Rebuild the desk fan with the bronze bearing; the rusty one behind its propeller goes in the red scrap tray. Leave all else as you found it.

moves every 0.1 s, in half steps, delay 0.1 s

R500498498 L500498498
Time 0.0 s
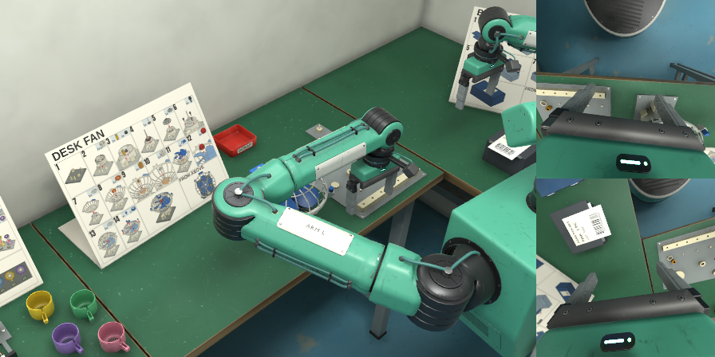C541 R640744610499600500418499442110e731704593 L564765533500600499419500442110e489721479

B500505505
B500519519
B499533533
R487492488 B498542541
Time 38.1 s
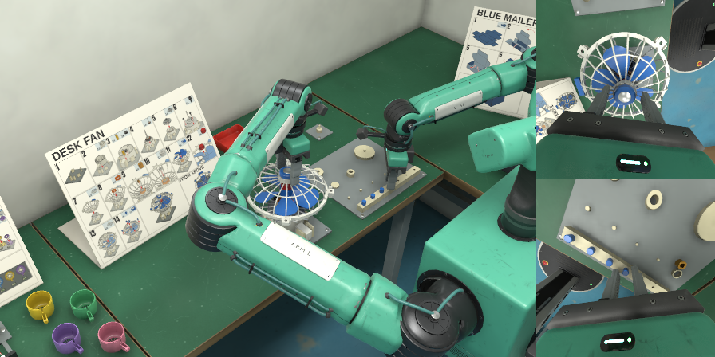C541 R585789577500600500505500600022e673714600 L516754544501600499545499411058e481705457

L501502498500500500460
L501500498500500500460
L502498496500500500460
L502498496502500501490
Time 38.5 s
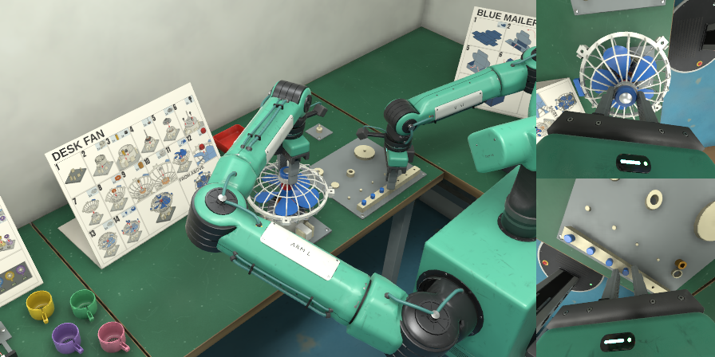C541 R585789577500600500505500600022e673714600 L516754544501600499545499411041e481706458

R501496498 L501496498502500501490
R499482497502502501500 L501484498500500500490
R491464494502508501500e491480496 L498468495e503482497
R470448484500528500500e465464497 L483456478
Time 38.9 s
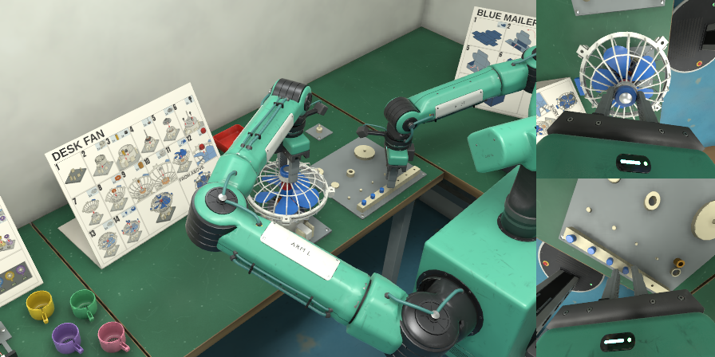C541 R585786577500600500507500600022e674714600 L516752544501600499545499411041e481706457

R445440471500550500514 L465452460
R426440464500564500500 L447468440
R417444460500574500500 L434486424
R415448459500576500500 L430498418
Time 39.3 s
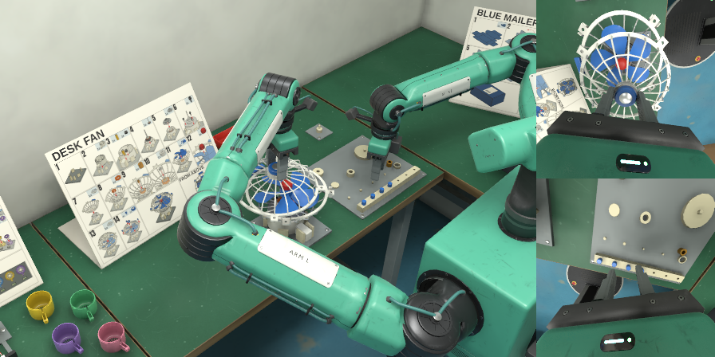C541 R572774571499600500545500589036e662705599 L507744534501600500545499411041e478702448

R417448460500576500500e408452476 L431500420e475514412
R417446460500576500500e411450470 L431504420500500500500e481514413
R418450458500576500500e412456467 L433506421e484518416
R415460459501578503500e412462462 L431512420e488524418
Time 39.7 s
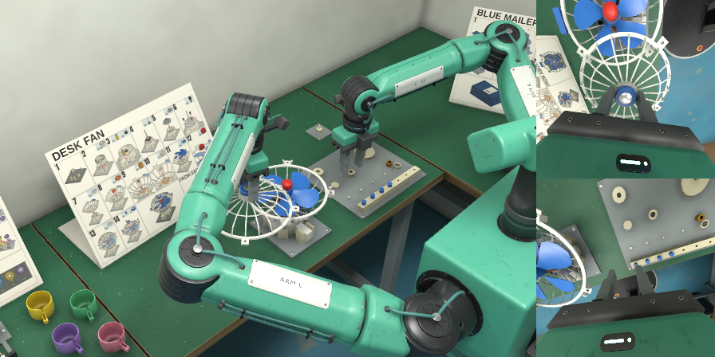C541 R553762562500600500587500549036e642695594 L491745516501600500545500411041e472705428

R416468462501578503500e414466457 L433518421e492526419
R417474460499580502500 L436528424
R417476460500580500500 L440540430
R416478462500578500500 L445554434
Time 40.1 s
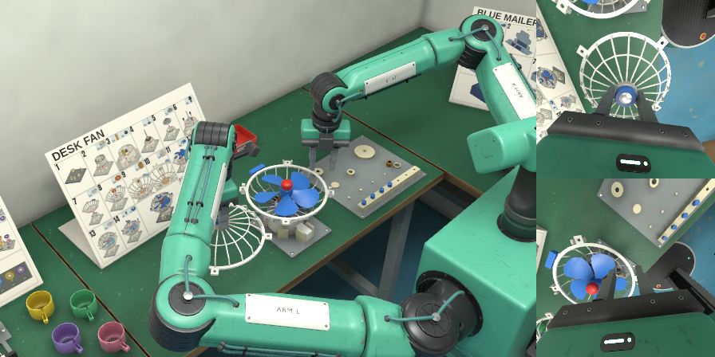C541 R534756553499600500600501491036e624686584 L476751500501600500545499411041e471711409

R420480463499574502500 L448564438
R435492469501562503500 L450566441
R450504475501550503500 L453568444e508530443
R473516487499528502500 L456568448e509524450
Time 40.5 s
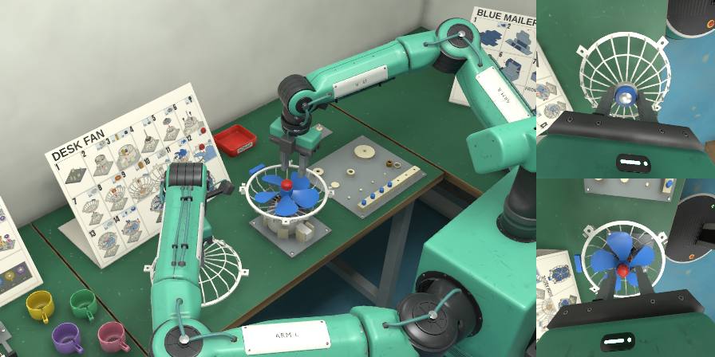C541 R517753546500600501582501442036e607683573 L463766486501600500545499411041e471720395

R493522497499510502500 L461566452
R502514501 L476558469
L489546485502500501500
R504498500 L498528495
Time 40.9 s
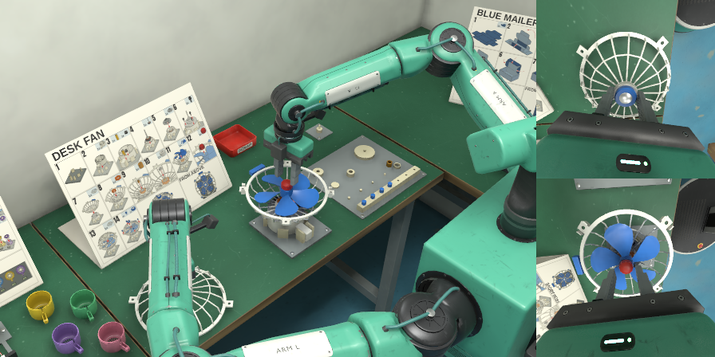C541 R514757545499600500576501435036e603684570 L456780477501600500545499411041e473725386

L503514499
hold
hold
L502498501
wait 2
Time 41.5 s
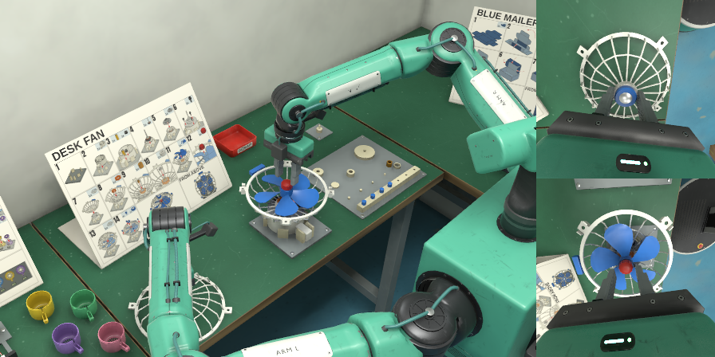C541 R515757544499600500576501435036e603684570 L456783477501600501545500411041e473727385

hold
R504500502 L504498502
R506500502 L505498504
hold
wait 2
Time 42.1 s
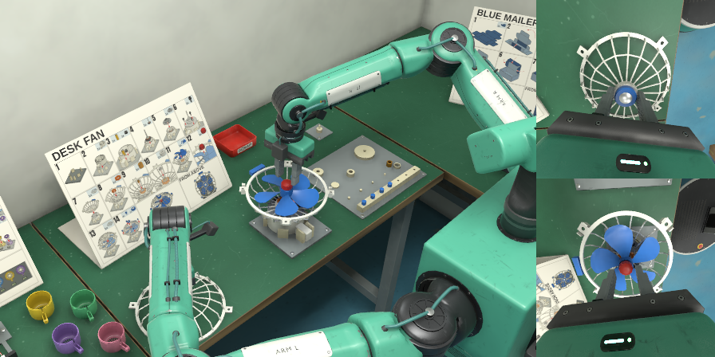C541 R515757545499600500576501435036e603684571 L456784478501600500545500411041e473727385

R503502499500506500500
R504506500500510500500
R504514502500510500500
R504518502498508499500 L503500499500500500517
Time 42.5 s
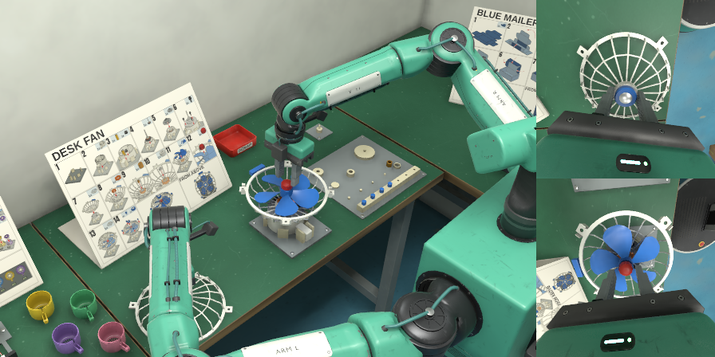C541 R515758545499600500574501433036e603684571 L456784478501600500545500411041e473727385

R504518500
R503514499
R503508499
R502502501500500500464
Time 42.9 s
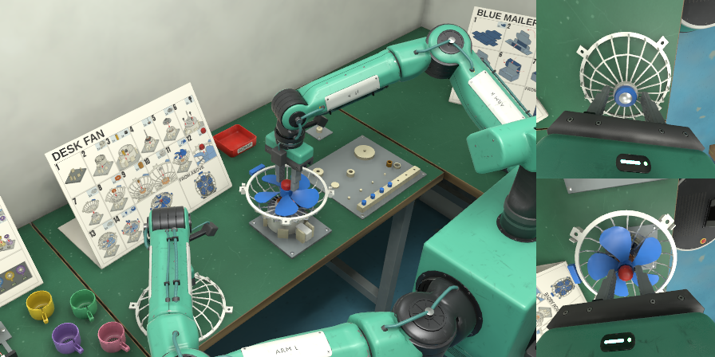C541 R515762545499600500571500430036e603686571 L456784478502600500545500411058e473727385

hold
hold
R504498500
R504498500502492501500 L502496501
